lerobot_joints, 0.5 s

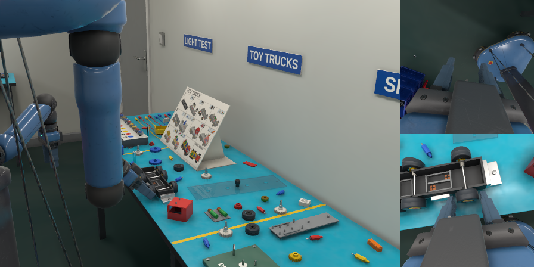R joints -28 -2 94 -42 -85 81, 477 -170 23, 43 -53 -73, -78 -63 0, 52. L joints 0 10 103 0 -113 -37, 487 216 91, 0 0 -100, -60 -80 0, 52. Torso joints 671. Base. Camera -753 -661 668, 92 23 -31, 24 -97 1
{"right_j1.pos": -28.4, "right_j2.pos": -1.9, "right_j3.pos": 94.2, "right_j4.pos": -42.2, "right_j5.pos": -84.7, "right_j6.pos": 80.6, "right_grip.pos": 56, "left_j1.pos": -0.1, "left_j2.pos": 10.1, "left_j3.pos": 102.9, "left_j4.pos": -0.1, "left_j5.pos": -113.1, "left_j6.pos": -36.7, "left_grip.pos": 56, "t1.pos": 670.9, "forward.pos": 0.0, "left.pos": 0.0, "turn_left.pos": 0.0}

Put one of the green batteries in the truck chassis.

{"right_j1.pos": -28.8, "right_j2.pos": -2.2, "right_j3.pos": 105.8, "right_j4.pos": -36.0, "right_j5.pos": -94.9, "right_j6.pos": 72.5, "right_grip.pos": 56, "left_j1.pos": -0.1, "left_j2.pos": 10.2, "left_j3.pos": 102.8, "left_j4.pos": -0.2, "left_j5.pos": -113.1, "left_j6.pos": -36.6, "left_grip.pos": 56, "t1.pos": 670.9, "forward.pos": 0.3, "left.pos": -0.3, "turn_left.pos": 0.0}
